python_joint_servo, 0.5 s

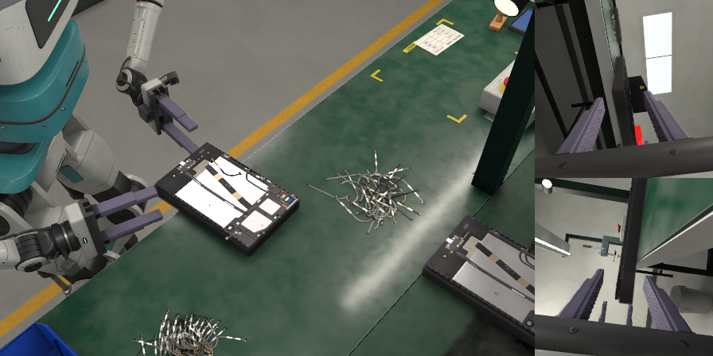R joints -37 48 -32 109 -145 -39 73, 312 -161 780, 84 55 1, 1 0 -100, 64. L joints 42 44 -121 106 -91 -63 44, 356 41 778, 72 -69 1, 0 1 100, 64. Torso joints 333. Camera 637 -953 1783, -7 66 -75, 99 10 -1
right.servo_j([-0.639, 0.840, -0.563, 1.908, -2.523, -0.685, 1.266])
right.gripper.move(0.064)
left.servo_j([0.729, 0.768, -2.119, 1.852, -1.589, -1.107, 0.760])
left.gripper.move(0.064)
torso.move(0.333)

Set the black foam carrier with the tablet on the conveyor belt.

right.servo_j([-0.535, 0.668, -0.569, 1.907, -2.490, -0.517, 1.168])
right.gripper.move(0.048)
left.servo_j([0.764, 0.701, -2.095, 1.817, -1.512, -1.072, 0.741])
left.gripper.move(0.048)
